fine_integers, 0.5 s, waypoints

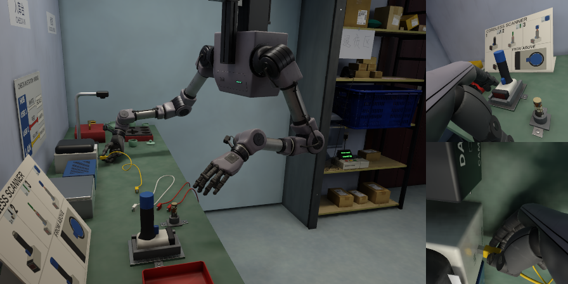R 516 -422 45, 73 67 -14, -17 -2 -99, 8, tips 15 36 124, 22 59 125, 5 59 125, -12 43 55, -28 40 50. L 378 308 140, 42 -20 -88, -84 -46 -30, 96, tips 15 12 123, 26 -105 124, 5 -106 125, -16 -106 122, -40 -102 103. Base. Camera 913 1155 569, -52 -81 -27, -84 54 3
51609,-42154,4523,-15587,7769,-5374,819,1514,3620,12404,2156,5949,12497,500,5931,12485,-1178,4286,5539,-2782,4047,5041,37813,30793,13955,-25221,16029,-7364,9600,1502,1199,12308,2592,-10543,12444,500,-10619,12530,-1612,-10640,12166,-3973,-10203,10318,0,0,0

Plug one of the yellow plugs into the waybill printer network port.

52712,-42312,4706,-15593,7792,-5385,0,2058,7180,10543,1954,3925,11581,500,4290,11576,-1158,4204,5609,-2753,4019,5061,37818,30789,13957,-25222,16034,-7369,9600,1500,1195,12310,2592,-10540,12445,500,-10616,12531,-1612,-10640,12166,-3972,-10202,10319,-18,1,2
